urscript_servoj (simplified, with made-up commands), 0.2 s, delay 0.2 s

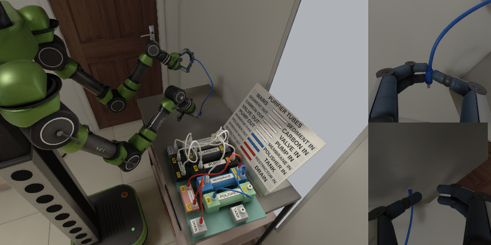R joints -24 22 100 -14 -89 -98, 618 61 987, 20 57 -80, -67 67 32, 27, tips 0 -23 130, 12 21 131, -12 21 131. L joints 4 25 117 21 -95 20, 733 218 1204, 99 -1 -10, -10 -45 -89, 5, tips 0 11 126, 12 -10 130, -12 -12 130. Torso joints 627. Base. Camera 249 -732 1757, 29 65 -70, 91 -40 1
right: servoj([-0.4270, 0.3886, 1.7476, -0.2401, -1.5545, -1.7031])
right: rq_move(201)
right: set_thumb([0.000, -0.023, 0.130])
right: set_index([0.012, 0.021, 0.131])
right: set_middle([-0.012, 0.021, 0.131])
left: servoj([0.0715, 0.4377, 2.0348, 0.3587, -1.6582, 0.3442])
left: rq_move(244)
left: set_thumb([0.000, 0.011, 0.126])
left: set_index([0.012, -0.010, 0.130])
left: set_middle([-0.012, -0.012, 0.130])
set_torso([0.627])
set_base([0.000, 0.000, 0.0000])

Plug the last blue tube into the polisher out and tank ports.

right: servoj([-0.4251, 0.3895, 1.7468, -0.2392, -1.5543, -1.7046])
right: rq_move(202)
left: servoj([0.1195, 0.5446, 1.9895, 0.4294, -1.7189, -0.3257])
left: rq_move(255)
left: set_thumb([0.000, -0.004, 0.116])
left: set_index([0.012, 0.003, 0.122])
left: set_middle([-0.012, 0.003, 0.122])
set_base([0.000, 0.000, 0.0001])
